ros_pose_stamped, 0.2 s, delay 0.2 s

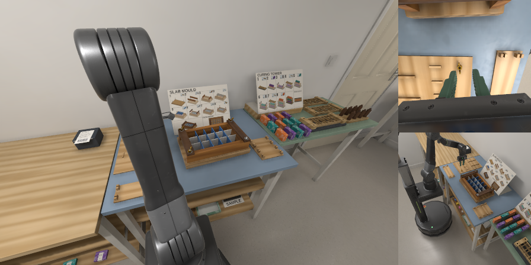R 492 37 990, 0 0 -100, -99 -11 0, 30. Base. Camera -86 -22 1490, 76 -20 -62, -26 -97 0
pose: {position: {x: 0.4924, y: 0.0366, z: 0.9903}, orientation: {x: 0.744, y: -0.668, z: 0.000, w: 0.002}}
gripper: {position: 0.0299}
base: {forward: 0.0000, left: 0.0000, turn_left: 0.000}

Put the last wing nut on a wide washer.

pose: {position: {x: 0.5081, y: 0.0707, z: 0.9294}, orientation: {x: 0.741, y: -0.672, z: 0.001, w: -0.003}}
base: {forward: 0.0000, left: 0.0001, turn_left: 0.000}
